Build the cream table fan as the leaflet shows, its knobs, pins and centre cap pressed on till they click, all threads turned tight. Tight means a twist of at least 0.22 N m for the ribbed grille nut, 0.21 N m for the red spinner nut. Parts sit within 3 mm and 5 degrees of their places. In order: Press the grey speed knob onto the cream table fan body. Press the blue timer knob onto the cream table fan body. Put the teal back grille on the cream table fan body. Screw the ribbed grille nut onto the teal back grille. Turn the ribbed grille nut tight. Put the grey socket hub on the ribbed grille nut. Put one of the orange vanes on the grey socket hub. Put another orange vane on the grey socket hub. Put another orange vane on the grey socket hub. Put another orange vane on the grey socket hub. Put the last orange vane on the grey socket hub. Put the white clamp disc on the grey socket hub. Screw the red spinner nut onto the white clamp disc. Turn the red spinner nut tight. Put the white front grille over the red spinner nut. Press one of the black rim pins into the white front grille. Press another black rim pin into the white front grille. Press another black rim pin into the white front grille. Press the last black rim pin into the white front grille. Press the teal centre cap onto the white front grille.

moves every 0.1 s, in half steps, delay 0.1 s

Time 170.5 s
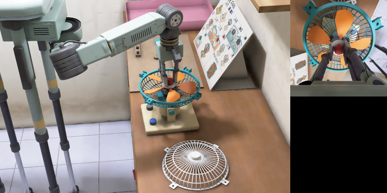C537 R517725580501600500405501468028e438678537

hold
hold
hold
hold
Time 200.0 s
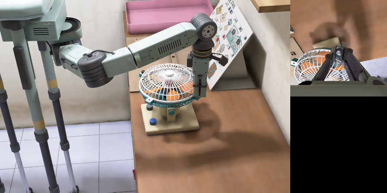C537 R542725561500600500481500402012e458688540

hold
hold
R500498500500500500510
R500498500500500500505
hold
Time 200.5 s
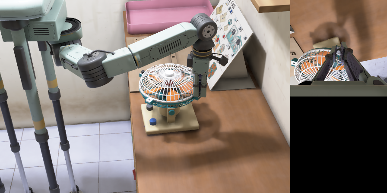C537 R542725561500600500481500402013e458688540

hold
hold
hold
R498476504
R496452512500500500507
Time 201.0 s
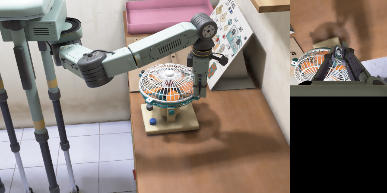C537 R542725561500600500481500402017e458687540

R486440534500498500500
R476440558500496500500
R464452586500496500500
R456468606500494500500
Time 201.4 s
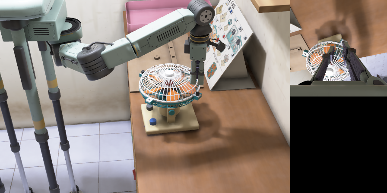C537 R538712571500600500483500401024e457680543

R452488612500494500500
R450502616502494502500
R450512616502494502500
R450518618502494502500
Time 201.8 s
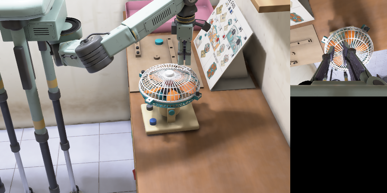C537 R528710596500600500488500401024e458676546

R452524614502494500500
R452528614502494500500
R452532614502494502500e548504530
R454534612502494502500e566522534
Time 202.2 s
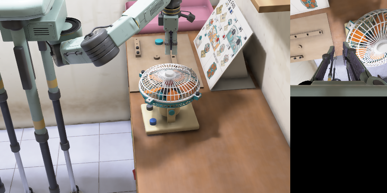C537 R517715621501600499492499400024e465674551

R452538616502494500500e568518542
R452540614502494500500e576524554
R454542610502494500500e574520562
R456544610502494500500e568512570
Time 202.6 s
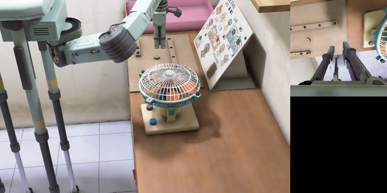C537 R507723646500600499497500400024e481678563

R454544608502494500500e572524580
R452548610502494502500e570524592
R454552610502494502500e560516598
R456552606502496500500e558532604
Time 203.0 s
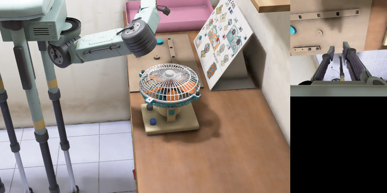C537 R497734669500600500501500400024e496681582

R454556606502494500500e554540610
R458558602502494500500e538526608
R462560596502496500500e526518604
R464560588502496500500e518520598
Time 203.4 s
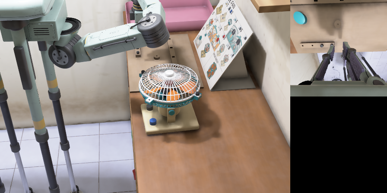C537 R487746692500600499505500400024e505687606

R474550564e510520572
R484538540502498498500
R494520518
hold
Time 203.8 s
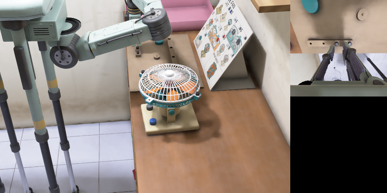C537 R482756705500600500508500400024e507690618

hold
R502500500
hold
hold
R502508502
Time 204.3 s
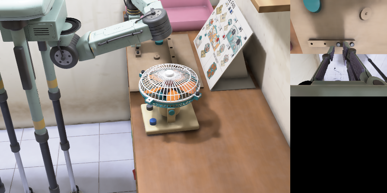C537 R482756705500600500507500400024e507691618

R504516502
R502520502
R500518502
R500512500
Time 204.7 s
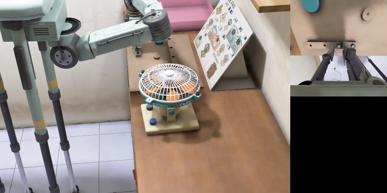C537 R482759705500600500507500400024e507692618

R500508500
hold
hold
R500500500500500500476
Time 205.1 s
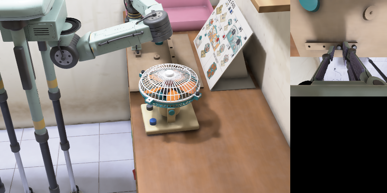C537 R482761705500600500507500400024e507693618

hold
hold
hold
hold
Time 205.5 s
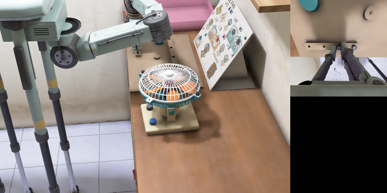C537 R482761705500600500507500400013e507693618

hold
hold
hold
hold
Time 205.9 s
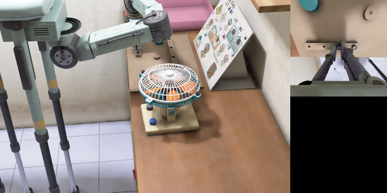C537 R482761705500600500507500400012e507693618

hold
R500486500
R500470498
R502458490
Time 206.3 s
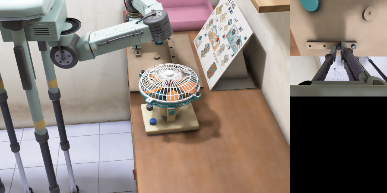C537 R482758705501600500507500400012e507691618

R502446478500498502500
R506432448500496502500
R508422420500494500500e484474418
R510420400498492500500e480482398
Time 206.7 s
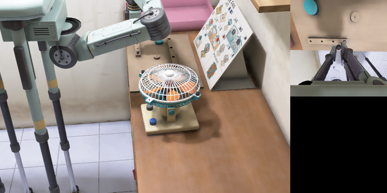C537 R483743695500600501510501401012e504686606

R512428390498492500500
R514436384498492500500
R512442382498492502500
R512446380498490502500e456518394
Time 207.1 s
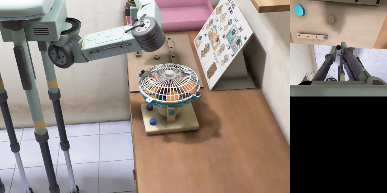C537 R486729670501600501516501401012e496684581

R514448378498490500500e440508392
R514452378496490500500e414482390
R512456376496490502500e400480396
R512458374498492502500e390488400
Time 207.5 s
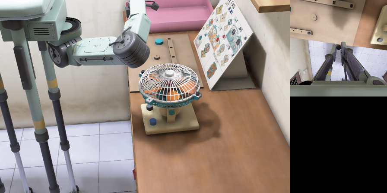C537 R488718643500600500523500403012e479684557

R514460374500492500500e382488412
R514464370498490500500e366478424
R514466368498490500500e364478440
R514472370498490500500e378488456
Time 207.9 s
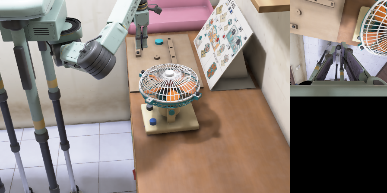C537 R491710615500600501530501405012e451681540

R516478372498490500500e392492470
R516482366498490500500e394490480
R514486368498490500500e404488490
R514496368498490500500e420494494
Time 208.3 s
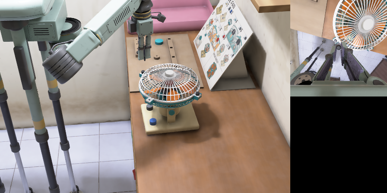C537 R494706587500600501537501407012e429679535

R514510368498490500500e434502494
R514528376498492500500e440500498
R512542392498494500500e456508498
R510548424498494498500e474522492
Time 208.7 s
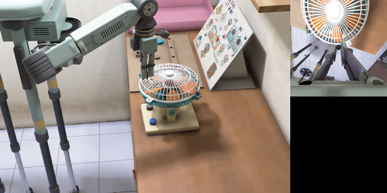C537 R496711561499600501543501410012e416680534

R508544458
R504526484
R502512494
hold
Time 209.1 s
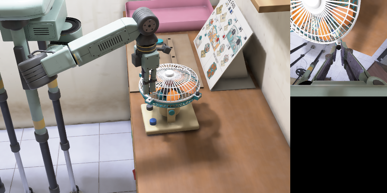C537 R497717555500600500544500410012e414684533

hold
R500500500
hold
R500502500
R500510500
R500518500
R500520500
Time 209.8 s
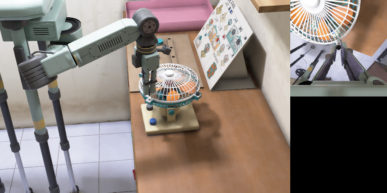C537 R497718555500600500544500410012e414685532

R500518500
R500516500
R500514500
R500514500
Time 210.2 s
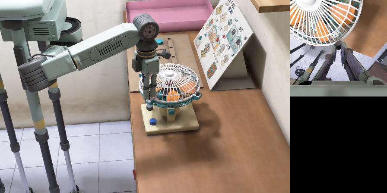C537 R497722555500600500544500410012e414687532

R498516500
R500518500
R500520500
R500524500e494502500
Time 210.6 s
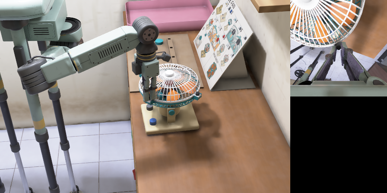C537 R497724555501600500544500410012e413688531

R500528500e492492504
hold
hold
R500510500
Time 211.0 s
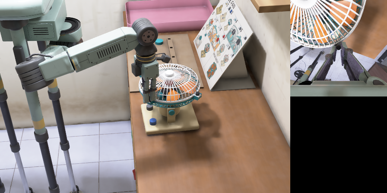C537 R497725555501600500544499410012e412686532

R500500500
R500498500
hold
hold
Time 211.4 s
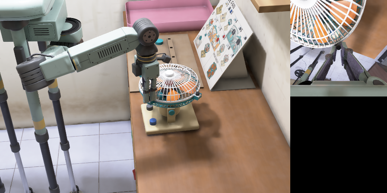C537 R497725555500600500544500410012e412686532

R500498500500500500510
R500498500500500500505
hold
hold
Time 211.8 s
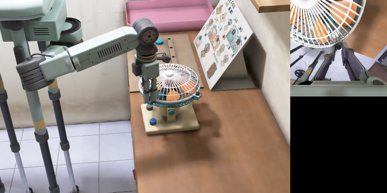C537 R497725555500600500544500410017e412686532

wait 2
R500478502
R500454508500500500507
R498442528500496500500
R496444554500494500500
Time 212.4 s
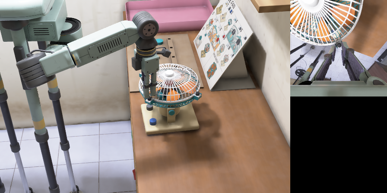C537 R497717558501600500545500411020e414682534

R492456584500492502500e528472510
R490472610500488502500e542486504
R490488626500486500500e556496502
R488502626500486500500e564498504
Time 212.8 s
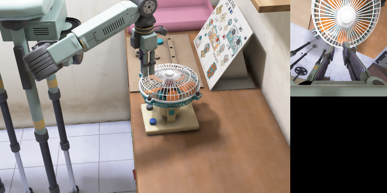C537 R495710580500600499552499415024e422677535

R488510626502486500500e574496510
R490516626502486502500e578488516
R490524626502486502500
R490530628502486500500e592486532
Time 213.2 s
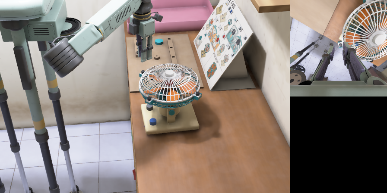C537 R493713608500600499561499421024e439674540

R488534624502488500500e604500536
R490536622502488500500e622514546
R490542622502486500500e636530558
R490546622504486500500e628528572
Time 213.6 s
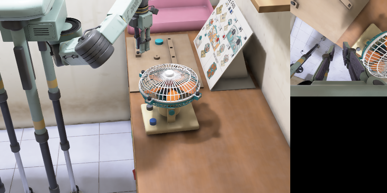C537 R491721635500600499569499427024e465675550

R490550620502488500500e622530586
R490554620502488500500e606518598
R492558618502488500500e598530604
R490560614502488500500e588536608
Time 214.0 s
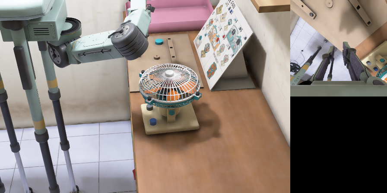C537 R488732661500600499575499434024e489680571

R490566612502488500500e572528610
R492570610502488498500
R492572600502488498500
R492570592504490500500
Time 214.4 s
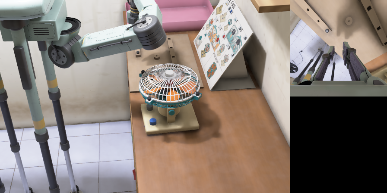C537 R486747684500600499581499441024e502685596

R496558570504494500500
R498540546502496498500
R498522522
R500508508502498500500
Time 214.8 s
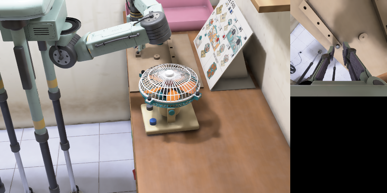C537 R485756695500600499583499444024e506688607

hold
hold
R502508502
R502516504
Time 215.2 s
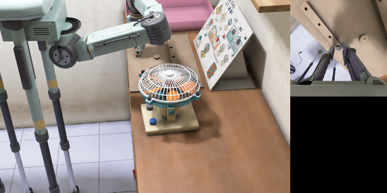C537 R486757695500600500583500445024e506689607

R500520502
R500518500
R500512500
R500508500
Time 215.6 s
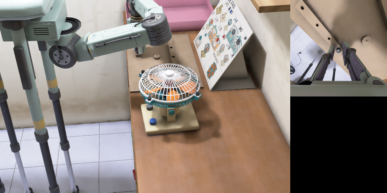C537 R486760695500600500583500445024e506690608

R500504500
hold
R500500500500500500476
hold
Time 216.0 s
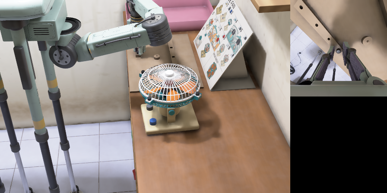C537 R486761695500600500583500445023e506691608

hold
hold
hold
hold
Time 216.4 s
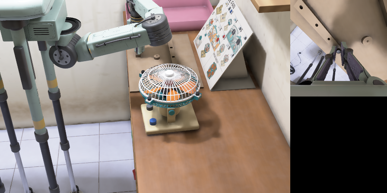C537 R486761695500600500583500445012e506691608

hold
hold
hold
hold
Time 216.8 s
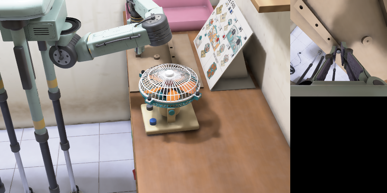C537 R486761695500600500583500445012e506691608

R500486500
R502470498
R506460490
R512452480500498500500
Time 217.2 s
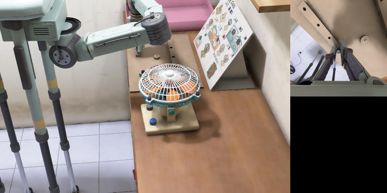C537 R486755695500600500583500445012e505688606

R524436458500494500500
R536424436500492500500
R542424420500490500500e474490416
R548428414498488500500e472498416
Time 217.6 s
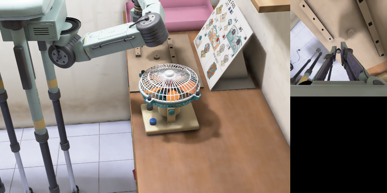C537 R493740682500600501586500450012e501684591

R552436410498488500500
R554438402498488500500
R554446402498488500500
R556450402498488500500
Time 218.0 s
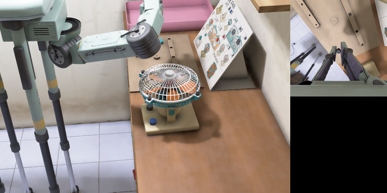C537 R504726661500600501591500458012e493685573

R558454400498486500500e452490436
R558456396498486500500e446482440
R556462396498488500500e448486448
R560468394498486500500e448482454
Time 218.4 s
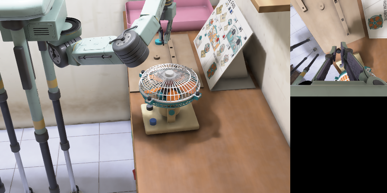C537 R517717638500600500594500467012e482683560

R560474396500486500500e456492460
R560480394500486498500e460494466
R558496398498488498500e464494472
R554508404498488500500e474502478
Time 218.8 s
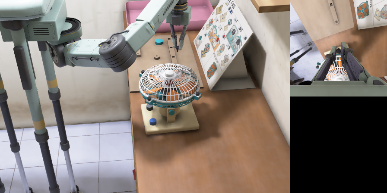C537 R530712616500600501597500477012e472682552

R538520434498492500500
R522526462498496498500
R510520484
R504508496
